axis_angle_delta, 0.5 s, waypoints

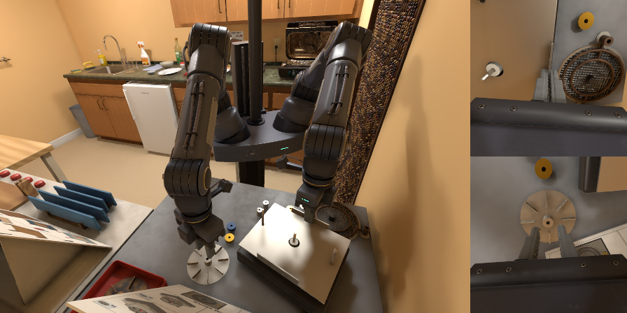R 560 -316 67, 0 0 -100, 79 61 0, 28. L 555 -38 85, 0 0 -100, -61 79 0, 3. Base. Camera 884 -286 539, -82 15 -56, 22 97 -6

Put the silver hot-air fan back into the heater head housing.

right position: -0.1 -0.1 -4.1; rotation: -0.13 -0.60 -0.79 0.4; gripper: 0.0
left position: -0.7 0.7 6.1; rotation: 0.98 -0.13 -0.12 0.3; gripper: 2.0
base: 0.0 0.0 0.0
